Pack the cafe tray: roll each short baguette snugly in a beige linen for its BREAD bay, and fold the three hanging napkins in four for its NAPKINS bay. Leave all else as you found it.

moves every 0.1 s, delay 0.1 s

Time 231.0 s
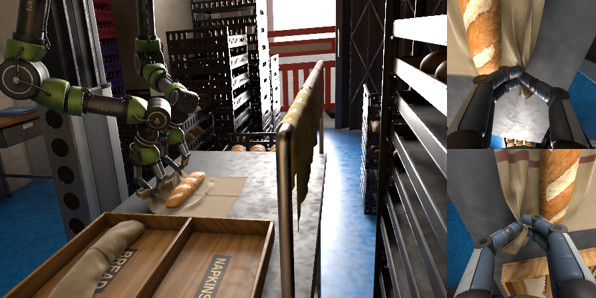C517 R441606507511599497595489472000t500494643i512506646m488506646e373516490 L454605554510599497405511528000t500506642i512493644m488492645e427520623

R511492497498500496500 L514492495499500496500
R512494496498500497500 L514494496499500496500
R513496496499500497500 L515495496499500497500
R514496495 L515496496499500497500
R514497495499500498500 L516497495
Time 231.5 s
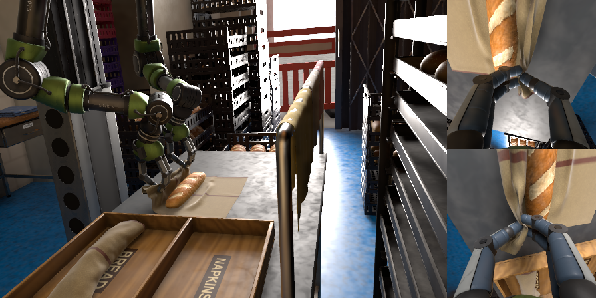C517 R446603505516599495594483472000t500494643i512506646m488506646e373516491 L460602552516599495405516528000t500506642i512493644m488492645e427520622

R515497495499500498500 L516498495500500498500
R515498496 L516498495500500498500
R515499496 L515498495
R514500496 L515500496
R514500495 L515501496
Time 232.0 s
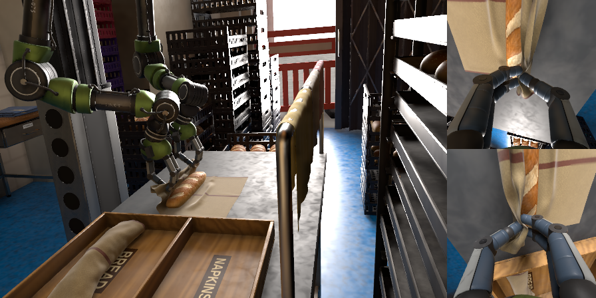C517 R453602504518598494594481472000t500494643i512506646m488506646e377518493 L467601550518598494406519528000t500506642i512493644m488492645e428521618

R513501496500500499500 L514501496
R512501496 L513501496
R510502497 L511502497
R508502497 L509502497
R505502498 L506501498
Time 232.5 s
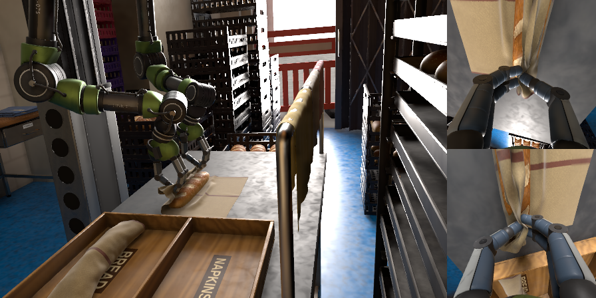C517 R458602502519598495594480472000t500494643i512506646m488506646e382519494 L473602549518598495406519528000t500506642i512493644m488492645e430522614

R504501499 L504501499
hold
L501500500
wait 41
R503498499 L503498499
R507497498t500502498i500499498m500498498 L507497497t500500499i500499500m500500499
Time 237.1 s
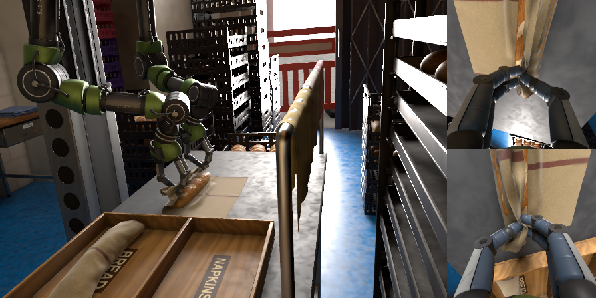C517 R460603502519598495594480472000t500494643i512506646m488506646e383520495 L475603548518598495406519528000t500506642i512493644m488492645e431522612

R510496497500500501500t500484502i500517501m500516501 L510496496t500518503i500483502m500484502
R510497497t500469503i500532502m500525502 L511497496t500532504i500473503m500470502
R510498497t500468503i500529502m500531502 L510498497500500501500t500533503i500472502m500470502
R510498497t500477501i500522500m500524500 L510499497i500479500
R511499496500500501500m500514499 L511499497
